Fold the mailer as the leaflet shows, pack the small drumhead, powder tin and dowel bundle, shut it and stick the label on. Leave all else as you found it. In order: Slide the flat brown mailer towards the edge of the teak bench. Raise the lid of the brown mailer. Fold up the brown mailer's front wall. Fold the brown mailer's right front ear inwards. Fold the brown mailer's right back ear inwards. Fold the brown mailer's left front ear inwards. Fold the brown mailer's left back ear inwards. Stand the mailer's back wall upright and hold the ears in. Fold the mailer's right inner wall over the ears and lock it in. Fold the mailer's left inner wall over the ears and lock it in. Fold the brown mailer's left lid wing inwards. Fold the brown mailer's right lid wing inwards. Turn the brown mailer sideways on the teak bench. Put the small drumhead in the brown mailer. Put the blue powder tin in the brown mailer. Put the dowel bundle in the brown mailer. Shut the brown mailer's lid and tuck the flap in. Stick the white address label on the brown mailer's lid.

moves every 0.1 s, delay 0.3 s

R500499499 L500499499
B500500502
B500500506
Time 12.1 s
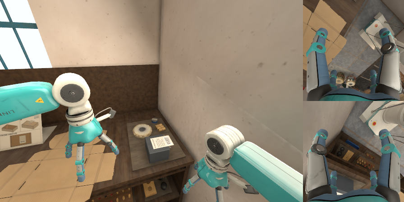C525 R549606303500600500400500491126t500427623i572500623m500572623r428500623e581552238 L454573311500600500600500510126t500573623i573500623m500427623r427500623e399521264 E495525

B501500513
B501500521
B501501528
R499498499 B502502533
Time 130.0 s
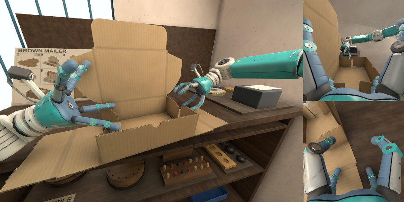C520 R535538359419557487538568563096t500444623i556500623m500553623r444500623e598496298 L473516311587466536504433426126t500594608i594500610m500407611r409500613e402548226 E495521

R505502490499502499500m500507499 L495512501499502503500m500489482r488500481
R506502489499504500500m500508499 L494511501499503503500m500489482r488500481
R507502488499505500500m500508499 L493511501499504503500m500489482r487500481
R507502487499504500500m500509499 L493512502499504503500m500489482r487500481
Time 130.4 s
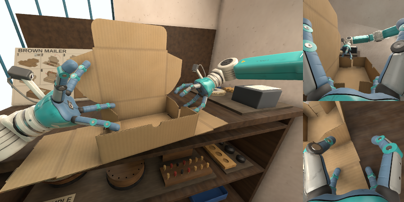C520 R536538356419557488539568563094t500444623i556500623m500552623r444500623e603496296 L473516311587466535504433426126t500594608i594500610m500407612r409500613e402548226 E495521

R507502487498504500500m500510499 L494512502499504503500m500489482r487500481
R507503488498504500500 L494512502499503503500m500489482r487500481
Rm500510499 Lm500488482r487500481
R502503496m500510499 Lm500488482r487500481
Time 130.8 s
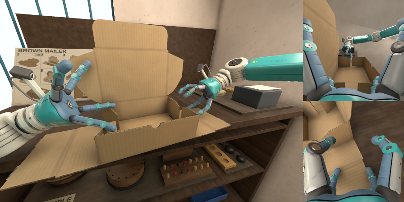C520 R539538351418557494542568560096t500444623i556500623m500553623r444500623e613497290 L472516311590466528498433425126t500594608i594500610m500408612r409500613e401546229 E495521

Rm500511499 Lm500488482r488500482
Lm500488482r488500482
Rm500511498 Lm500488481r488500481
Lm500488481r488500481
Rm500511498 Lm500488481r488500481
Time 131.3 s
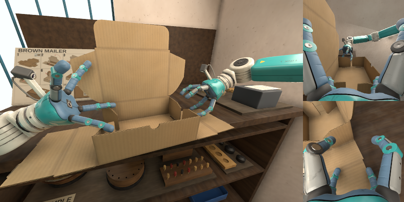C520 R540537349418557495543568560097t500444623i556500623m500555623r444500623e615496288 L471516312590466527497433425126t500594608i594500610m500408612r409500613e401546230 E495521

Rm500512498 Lm500488481r488500481
Lm500488481r488500481
Lm500488481r488500481
Rm500513498 Lm500488481r488500481
Lm500488481r488500481
Lm500488481r488500481
Lm500488481r488500481
Rm500513497 Lm500488481r488500481
Rm500514497 Lm500488481r488500481
Lm500488481r488500481
Lm500488481r488500481
R502504499498501499500 Lm500488481r488500481
Lm500488481r488500481
Rm500514497 Lm500488481r488500481
Lm500488481r488500481
Rm500515497 Lm500488481r488500481
Lm500488481r488500481
Lm500488481r488500481
Lm500488481r488500481
Lm500488481r488500481
Lm500488481r488500481
Rm500516497 Lm500488481r488500481
Lm500488481r488500481
Lm500488481r488500481
Lm500488481r488500481
Lm500488481r488500481
Rm500516497 Lm500488481r488500481
Lm500488481r488500481
Lm500488481r488500481
Lm500488481r488500481
Lm500488481r488500481
Lm500488481r488500481
Lm500488481r488500481
Lm500488481r488500481
Lm500488481r488500481
Rm500517496 Lm500488481r488500481
Lm500488481r488500481
Lm500488481r488500481
Lm500488481r488500481
Lm500488481r488500481
Lm500488481r488500481
Lm500488481r488500481
Lm500488481r488500481
R502504500 Lm500488481r488500481
R501495501 Lm500488481r488500481
R502485500 Lm500488481r488500481
R509481483 Lm500488481r488500481
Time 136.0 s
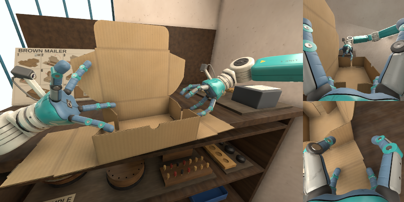C520 R540537349418557495543568559098t500444623i556500623m500556623r444500623e616496288 L471516312590466527497434425126t500594608i594500610m500408612r409500613e400546230 E495521

R518483463m500495501 L496513501m500488481r488500481
R526487456497501503500m500487503 Lm500487481r488500481
R529490461493502506500m500487503 Lm500488481r488500481
R534496472487504510500m500491501e525496470 Lm500488481r488500481
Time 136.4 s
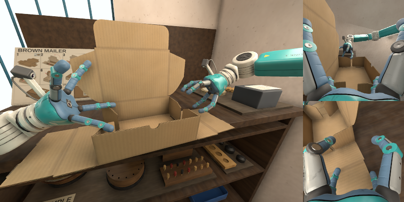C520 R543532344418558495544568558113t500444623i556500623m500571620r444500623e624492283 L471516312590466527497434425126t500594608i594500610m500409613r409500613e401546230 E495521

R538500481481506515500e517505475 Lm500487481r488500481
R540502487477507518500m500498500 Lm500487481r488500481
R540503488476507519500 Lm500487481r488500481
R539504489477507519500 Lm500487481r488500481
